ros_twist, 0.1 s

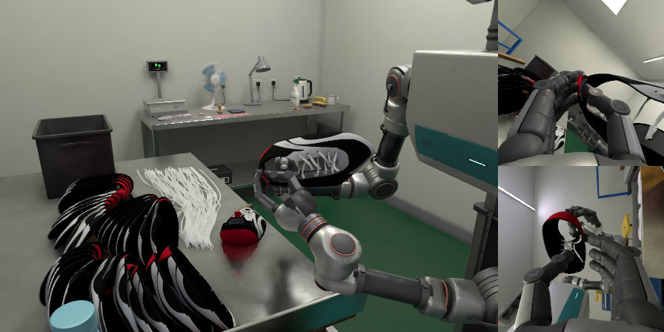R 445 -211 269, 32 93 20, 3 20 -98, 24, tips 0 -21 145, 23 20 147, 0 20 147, -23 20 147. L 529 -88 319, 41 -81 41, -80 -11 59, 0, tips 0 8 143, 23 -4 145, 0 -10 147, -23 -8 146. Base. Camera 725 672 611, -19 -93 -32, -98 21 -1

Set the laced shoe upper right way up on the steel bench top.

right_twist: {linear: {x: 0.000, y: 0.000, z: 0.000}, angular: {x: 0.00, y: 0.00, z: 0.00}}
right_gripper: {position: 0.024}
right_thumb: {thumb_x: 0.000, thumb_y: 0.000, thumb_z: 0.000}
right_index: {index_x: 0.000, index_y: 0.000, index_z: 0.000}
right_middle: {middle_x: 0.000, middle_y: 0.000, middle_z: 0.000}
right_ring: {ring_x: 0.000, ring_y: 0.000, ring_z: 0.000}
left_twist: {linear: {x: 0.000, y: 0.000, z: 0.000}, angular: {x: 0.00, y: 0.00, z: 0.00}}
left_gripper: {position: 0.000}
left_thumb: {thumb_x: 0.000, thumb_y: 0.000, thumb_z: 0.000}
left_index: {index_x: 0.000, index_y: 0.000, index_z: 0.000}
left_middle: {middle_x: 0.000, middle_y: 0.000, middle_z: 0.000}
left_ring: {ring_x: 0.000, ring_y: 0.000, ring_z: 0.000}
cmd_vel: {linear: {x: -0.001, y: -0.052}, angular: {z: 0.03}}
